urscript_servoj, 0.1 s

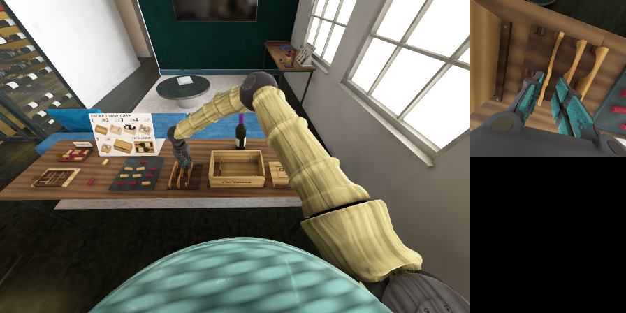R joints 102 -3 46 75 117 52 -107, 786 167 114, 1 0 -100, 16 99 0, 27. Torso joints 815. Base. Head -10 47. Camera 128 -14 843, 67 -12 -73, -18 -98 0
servoj([1.7762, -0.0485, 0.8105, 1.3136, 2.0499, 0.9160, -1.8631])
rq_move(194)
set_torso([0.815])
set_base([0.000, 0.000, 0.0000])
set_head([-0.1761, 0.8210])

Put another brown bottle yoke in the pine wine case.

servoj([1.7481, -0.0537, 0.8020, 1.2969, 2.0356, 0.9034, -1.8623])
set_base([0.000, 0.000, 0.0002])
set_head([-0.1779, 0.8218])
